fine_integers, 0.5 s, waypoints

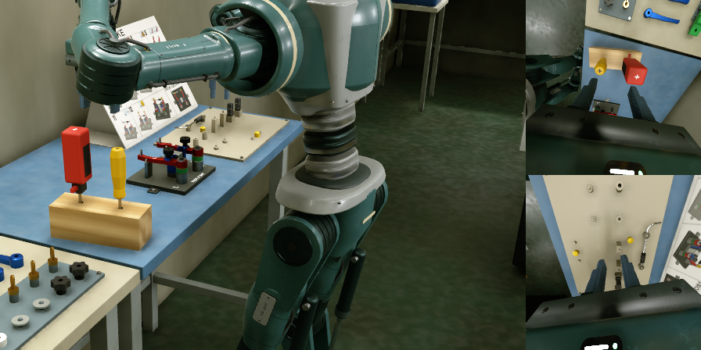R 461 -305 113, 0 1 -100, 93 37 0, 27. L 312 330 274, 0 0 -100, 99 17 0, 56. Base. Camera -663 1384 734, 46 -80 -39, -86 -52 4
46119,-30522,11299,-17591,-25958,-39,2700,31200,32959,27396,-20268,-23958,-33,5581,0,0,0

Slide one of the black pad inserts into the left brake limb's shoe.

48955,-39719,10344,-19975,-24252,-82,2700,31197,32955,27413,-20266,-23953,-36,5581,-9,8,1
